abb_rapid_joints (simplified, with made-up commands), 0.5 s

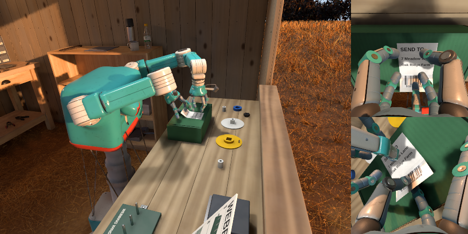R joints 115 8 -83 102 70 -98 -54, 386 83 908, 65 -10 -75, -75 11 -66, 0, tips 0 -6 123, 94 0 111, 0 6 124, -94 0 110. L joints 100 41 -73 95 -78 93 22, 458 86 926, 0 1 -100, 60 -80 -1, 47, tips 0 30 123, 31 0 123, 0 -30 123, -31 0 123. Torso joints 324. Base. Camera 540 -960 1401, -17 88 -45, 98 17 -5
T_ROB_R: MoveAbsJ [114.9,7.8,-83.0,102.1,69.6,-97.8,-53.8], v10, fine, tool0;
T_ROB_R: g_MoveTo 0.0;
T_ROB_R: Set_thumb [0.0,-5.8,123.0];
T_ROB_R: Set_index [94.1,0.0,110.6];
T_ROB_R: Set_middle [0.0,5.7,123.5];
T_ROB_R: Set_ring [-94.2,0.0,110.4];
T_ROB_L: MoveAbsJ [100.2,40.9,-73.4,94.6,-78.3,92.7,21.6], v10, fine, tool0;
T_ROB_L: g_MoveTo 47.3;
T_ROB_L: Set_thumb [0.0,30.4,123.4];
T_ROB_L: Set_index [30.6,0.0,123.4];
T_ROB_L: Set_middle [0.0,-30.3,123.5];
T_ROB_L: Set_ring [-30.5,0.0,123.2];
Set_torso [323.9];
Set_base [0.0,0.0,0.0];

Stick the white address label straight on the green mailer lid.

T_ROB_R: Set_thumb [0.0,-5.3,122.4];
T_ROB_R: Set_index [93.6,0.0,111.0];
T_ROB_R: Set_middle [0.0,4.2,121.9];
T_ROB_R: Set_ring [-94.7,0.0,110.0];
T_ROB_L: MoveAbsJ [97.9,39.3,-74.9,98.4,-81.0,89.5,25.9], v80, fine, tool0;
T_ROB_L: g_MoveTo 47.7;
T_ROB_L: Set_thumb [0.0,30.8,123.0];
T_ROB_L: Set_index [30.7,0.0,123.6];
T_ROB_L: Set_middle [0.0,-30.8,123.6];
T_ROB_L: Set_ring [-30.4,0.0,123.5];
Set_base [0.2,0.0,0.0];
